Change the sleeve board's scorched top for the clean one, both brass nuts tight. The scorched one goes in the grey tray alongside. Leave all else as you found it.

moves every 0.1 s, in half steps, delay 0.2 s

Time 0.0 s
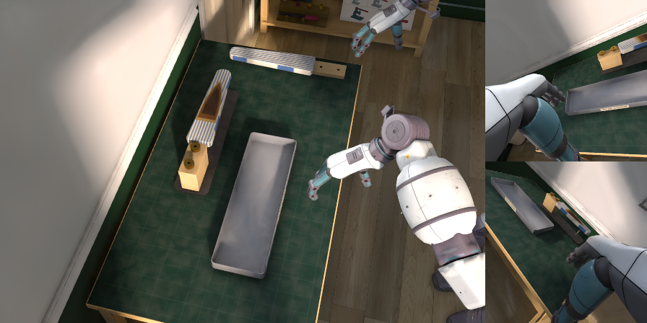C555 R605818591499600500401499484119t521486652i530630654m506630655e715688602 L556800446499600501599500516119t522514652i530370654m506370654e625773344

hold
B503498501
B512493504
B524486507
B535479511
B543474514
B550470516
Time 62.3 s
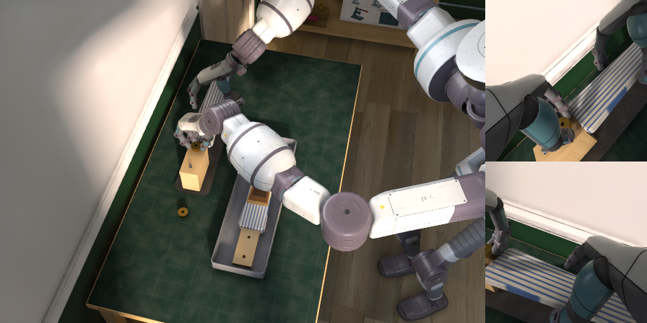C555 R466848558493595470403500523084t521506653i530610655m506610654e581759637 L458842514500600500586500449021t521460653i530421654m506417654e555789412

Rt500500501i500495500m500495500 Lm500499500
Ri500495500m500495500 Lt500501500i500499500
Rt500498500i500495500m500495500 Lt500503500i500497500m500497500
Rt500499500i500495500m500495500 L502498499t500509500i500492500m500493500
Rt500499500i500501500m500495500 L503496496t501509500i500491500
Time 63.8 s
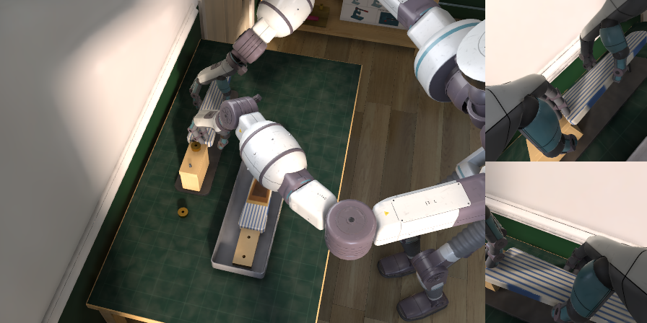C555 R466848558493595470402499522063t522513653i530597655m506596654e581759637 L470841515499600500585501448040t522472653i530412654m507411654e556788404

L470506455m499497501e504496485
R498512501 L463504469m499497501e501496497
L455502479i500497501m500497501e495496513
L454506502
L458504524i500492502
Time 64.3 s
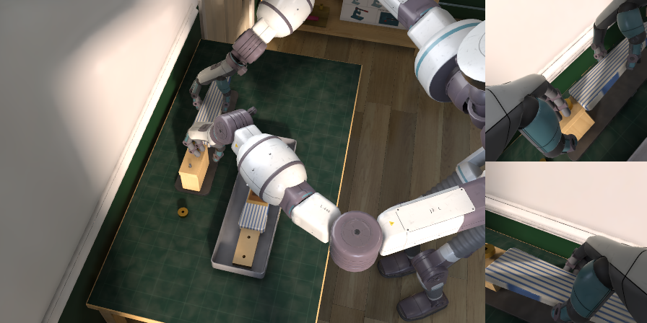C555 R466848557493595470402500522063t522513653i530597654m506596654e581759637 L464841503499600500586501448037t522472653i530416653m506414654e558788399

Rt501534494 L479504543i500490502
L497502555i501489502
L517504558i502494501
L526504550
L530500535i500503500e495492509
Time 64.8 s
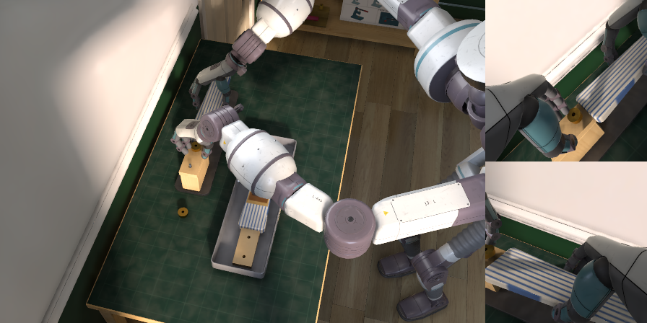C555 R466848557493595470402500522063t521512653i529597654m506596654e581759637 L457841508500600500586500449042t522472653i529407655m506412655e555788408

L540502532i501504499m500503499
L544502513i500504499m500507498
L541502489m500508498
L526502466i500501500m500507498
L509502454i500501500m500506498
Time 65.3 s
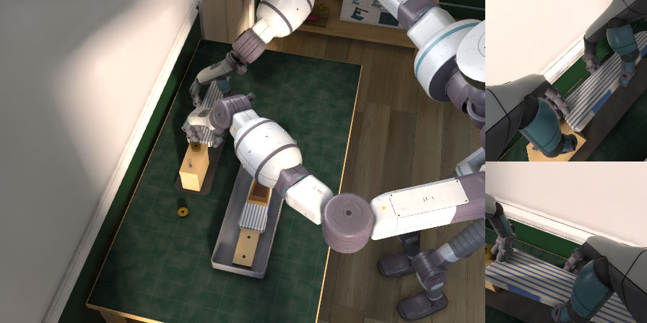C555 R466848558493595469402500522063t521512653i530597654m506595654e581759637 L466841517499600500586501448043t522472653i530411655m506408655e555787409

L489502450
L477506456e506496480
L470504461m500499501
L467500467m500497501
L458502482i500496501m500497501
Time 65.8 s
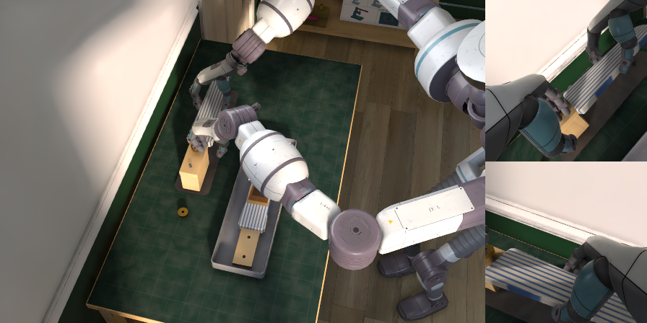C555 R466848558493595470402500522063t521512653i529597654m506595654e581759637 L468841507499600500586501448038t522472653i530412654m506416653e558788399

L453504500m500497501
L463502524i500491502
L477502544i500490501
L499502554i501489502e487492542
L515506555i502492501
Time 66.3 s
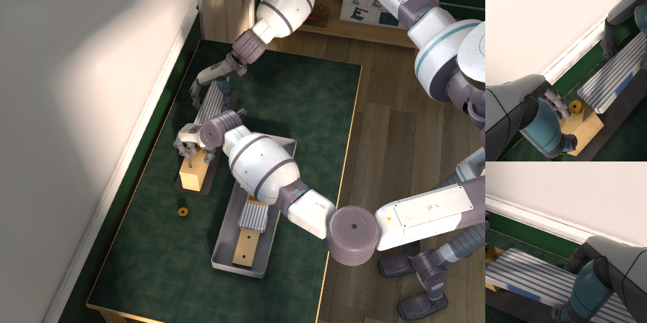C555 R466848557493595470402500522063t521512653i529597654m506595654e581759637 L458841503500600500586500449037t522472653i529418654m506412654e557788403

Rt500535495 L506506537
L491504518i500503500
L490502507i500505500
hold
Li500504499
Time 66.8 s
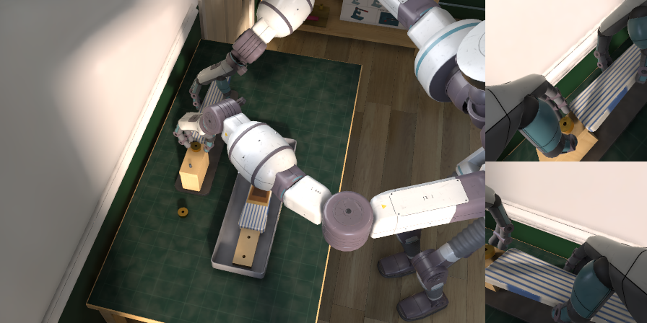C555 R466848558493595470402500522063t521512653i530597654m506595654e581759637 L458841513500600500586500449043t522472653i530407655m506411655e555787412

hold
Li500501500
hold
L496502502
hold
L496502502
hold
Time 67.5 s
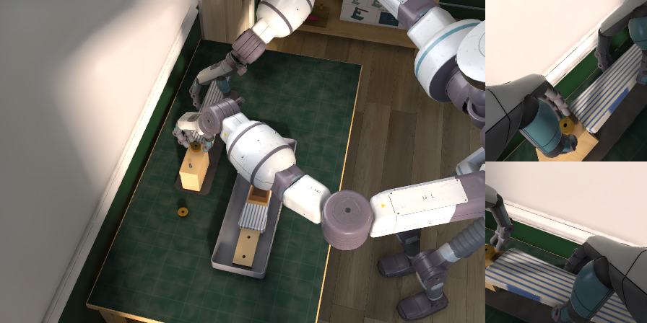C555 R466848558493595470402500522063t521512653i529596654m506595654e581759637 L457841513500600500586500449040t522472653i530412655m506412655e555787412

hold
L479502466
L469502439
L506502471
L552502531e503494483
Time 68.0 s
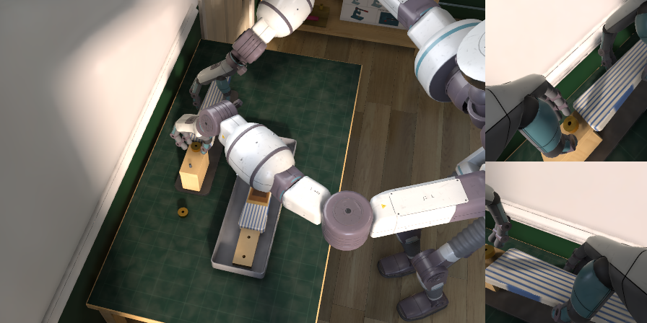C555 R466848558493595469402500522063t521512653i530596654m506595654e581759637 L454841509500600500586500449040t522472653i530412655m506412655e555788412

L549502576e493490523
L523504591e486494560
L479506543i500505499
L438502476
L444502425i499500500
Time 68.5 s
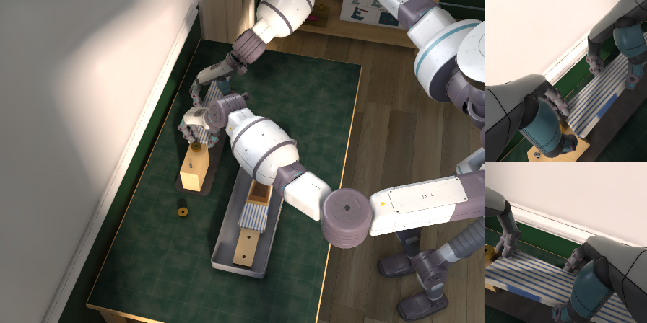C555 R466848558493595469402500522063t521512653i529596654m506595654e581759637 L461841520500600500586500448040t522472653i530412655m506411655e554787413

L479502413i500499500e509502445
L524504458t496496500i500499500e509498445
L560502529t499499500e505496473
L552502577e493494523
L524506593i501508499
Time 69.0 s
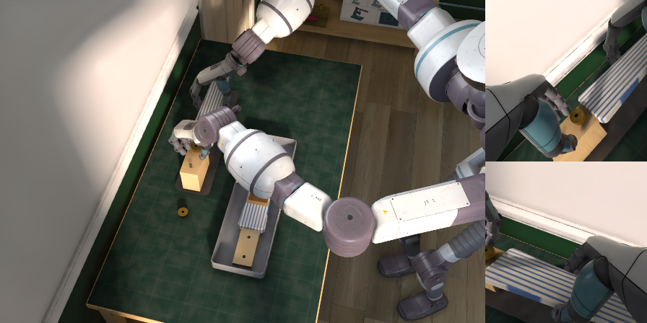C555 R466848557493595470402500522063t520512653i529596654m505595654e581759637 L457841507500600501586501449042t521472653i529409655m506412655e555788408

L477506544
L438504476i500501500
L444502425
L479502413i500499500e509500445
L524504458t497496500e510496442
